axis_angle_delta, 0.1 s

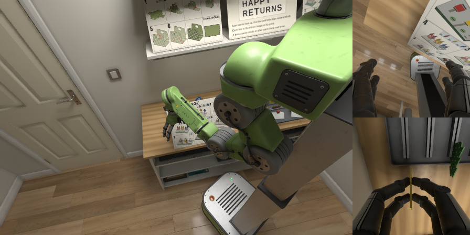R 495 -501 88, 0 0 -100, -88 47 0, 0, tips 18 -6 146, 18 7 146, -18 6 146, -18 -7 146. L 403 216 220, 0 0 -100, 0 -100 0, 126, tips 18 74 147, 18 -74 147, -18 -74 147, -18 74 147. Base. Camera -91 509 932, 59 -36 -73, -61 -79 -10

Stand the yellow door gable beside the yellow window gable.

right position: 0.3 0.5 0.1; rotation: -0.85 0.53 -0.01 0.4; thumb: 0.0 1.2 -0.6; index: 0.0 -1.8 -0.9; middle: 0.0 -2.0 -1.0; ring: 0.0 1.9 -1.0
left position: 0.4 0.6 -0.3; rotation: -0.84 0.54 -0.01 0.3
base: 1.5 3.1 0.0
